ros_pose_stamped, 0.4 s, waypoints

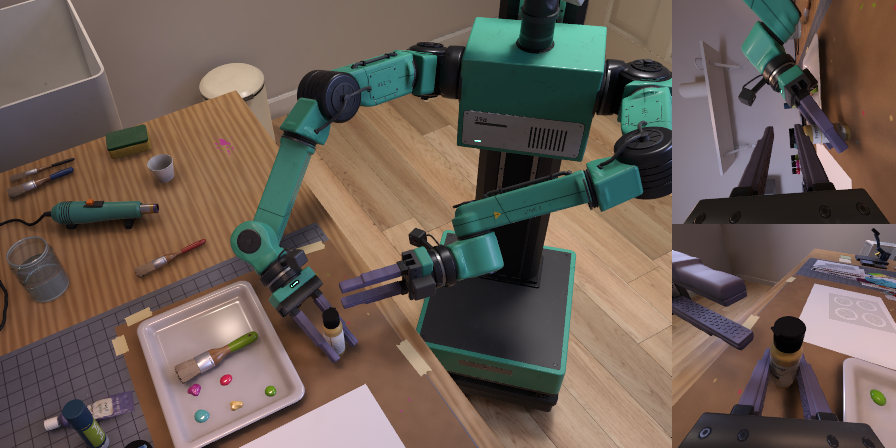R 636 -219 26, 41 77 -50, 88 -47 0, 31. L 587 -216 107, 57 -82 0, 0 0 -100, 29. Camera 1189 28 934, -65 -27 -72, -30 95 -8
right_pose: {position: {x: 0.6355, y: -0.2189, z: 0.0258}, orientation: {x: -0.742, y: -0.444, z: -0.430, w: 0.258}}
right_gripper: {position: 0.0306}
left_pose: {position: {x: 0.5865, y: -0.2161, z: 0.1066}, orientation: {x: -0.212, y: 0.675, z: -0.675, w: 0.210}}
left_gripper: {position: 0.0293}

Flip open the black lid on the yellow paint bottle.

right_pose: {position: {x: 0.6368, y: -0.2194, z: 0.0209}, orientation: {x: -0.754, y: -0.426, z: -0.434, w: 0.248}}
right_gripper: {position: 0.0195}
